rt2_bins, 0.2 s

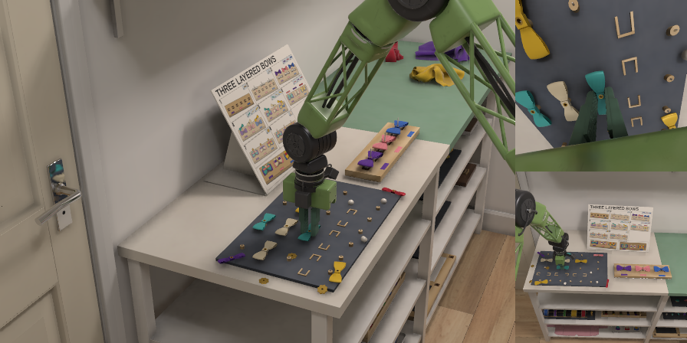R 786 112 12, 0 0 -100, -90 -43 0, 15. Base. Camera -325 1056 910, 72 -52 -45, -60 -80 -3

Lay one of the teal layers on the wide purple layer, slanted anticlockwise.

0 129 126 138 128 128 128 255 128 128 128
